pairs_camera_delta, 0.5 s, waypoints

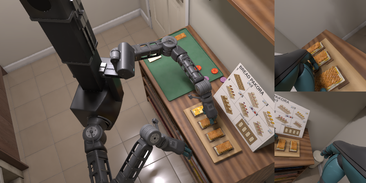R 188 280 1304, 15 52 84, 97 10 -23, 96, tips 15 -12 123, 21 106 124, 4 106 125, -13 107 122. L 423 162 1650, 15 51 85, -38 -76 52, 35, tips 15 -13 111, 15 -81 112, 7 -44 74, -10 -40 66. Base. Camera 2404, -14 -52 -84

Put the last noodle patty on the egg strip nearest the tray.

L: position x=-4 y=-19 z=-1 rotation rx=+0.1 ry=-0.1 rz=+0.1 grip=-1 thumb thumb_x=+0 thumb_y=+0 thumb_z=+1 index index_x=+0 index_y=+0 index_z=+0 middle middle_x=+0 middle_y=+0 middle_z=+0 ring ring_x=+0 ring_y=+0 ring_z=+0
